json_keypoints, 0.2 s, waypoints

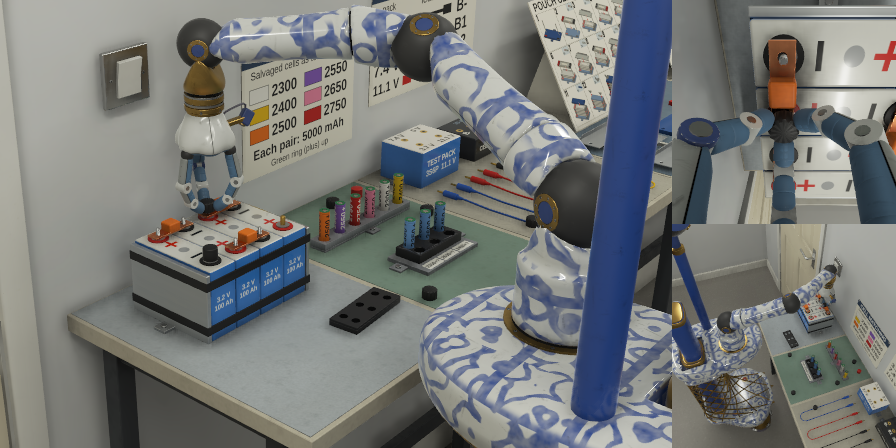R 648 71 143, 0 0 -100, -87 50 -1, 18, tips 0 -18 146, 15 9 145, -14 8 146. Base. Camera -502 1179 853, 57 -70 -43, -77 -63 2
{"arm": {"points": [646.9, 71.6, 262.6, 664.1, 61.5, 142.7, 631.0, 80.6, 142.5], "thumb": [0.0, -17.5, 145.5], "index": [14.9, 8.5, 145.4], "middle": [-14.4, 8.2, 145.7]}, "base": [0.0, 0.0, 0.000]}

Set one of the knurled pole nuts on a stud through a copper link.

{"arm": {"points": [646.5, 71.2, 259.3, 658.1, 65.1, 139.4, 637.2, 77.1, 139.2], "thumb": [0.0, -6.3, 140.0], "index": [-0.1, 0.6, 136.9], "middle": [0.4, -0.7, 137.1]}, "base": [-0.4, 0.1, 0.000]}
